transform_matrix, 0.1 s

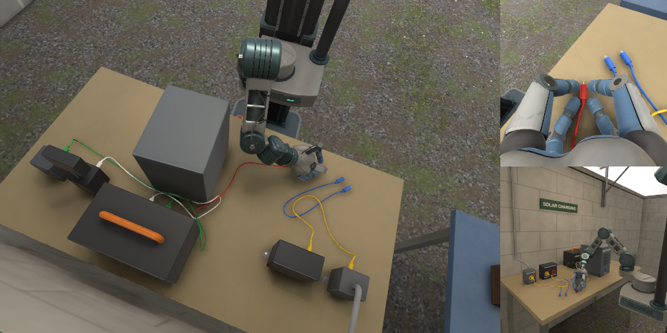R 438 252 27, -32 70 -64, 83 -11 -54, 25, tips 0 -22 157, 22 0 157, 0 22 157, -21 0 158. Base. Camera 937 54 922, -43 -4 -90, -27 96 9
matrix: 0.449 0.832 -0.325 0.438 0.709 -0.111 0.696 0.252 0.543 -0.543 -0.640 0.027; gripper: 0.025; thumb: 0.000 -0.022 0.157; index: 0.022 0.000 0.157; middle: 0.000 0.022 0.157; ring: -0.021 0.000 0.158
base: 0.000 0.000 0.000

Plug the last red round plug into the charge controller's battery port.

matrix: 0.450 0.833 -0.323 0.438 0.709 -0.112 0.697 0.251 0.544 -0.542 -0.641 0.020; ring: -0.021 0.000 0.157
